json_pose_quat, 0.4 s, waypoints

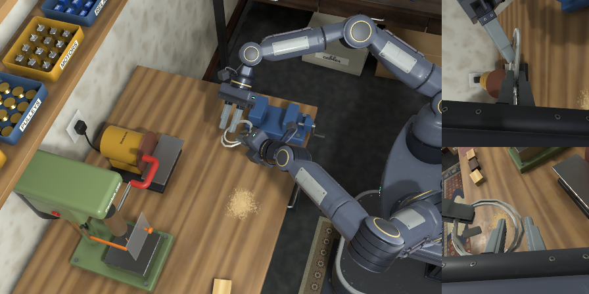R 660 86 197, 8 81 -59, 92 -28 -26, 27. L 600 131 220, 76 -37 -53, -52 12 -84, 5. Camera 312 827 1444, 24 -46 -86, -94 -33 -8
{"right": {"position": [0.660, 0.086, 0.197], "rotation": [0.355, -0.749, -0.482, -0.284], "gripper": 0.027}, "left": {"position": [0.600, 0.131, 0.220], "rotation": [0.233, -0.508, 0.711, -0.428], "gripper": 0.005}}

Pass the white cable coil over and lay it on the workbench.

{"right": {"rotation": [0.359, -0.748, -0.479, -0.286], "gripper": 0.002}, "left": {"position": [0.601, 0.131, 0.220], "rotation": [0.232, -0.509, 0.710, -0.429], "gripper": 0.000}}
